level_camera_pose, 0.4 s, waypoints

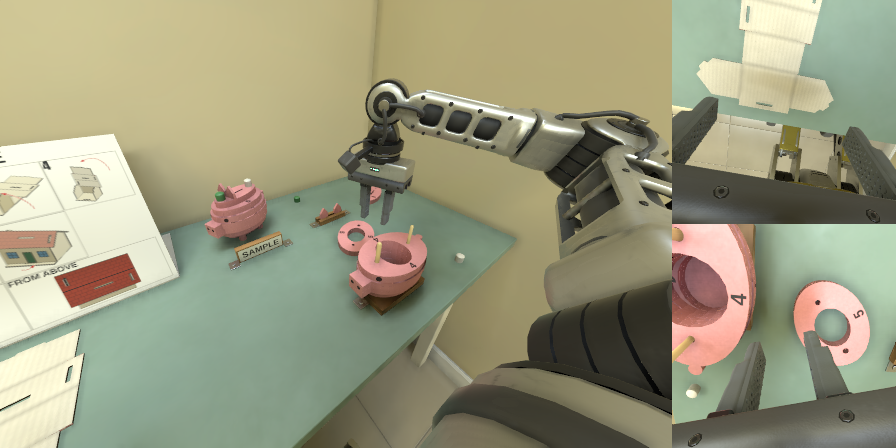R 81 253 396, 0 100 0, -83 0 56, 35. L -334 126 21, 0 100 0, 82 0 57, 110. Base. Head -35 35. Camera 368, 0 57 82, 100 0 0
R520563349500600500417500556035 L417532255500600500582500557110 B500500500 E500500

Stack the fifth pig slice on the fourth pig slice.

R521570362500600500403500525038 E501500
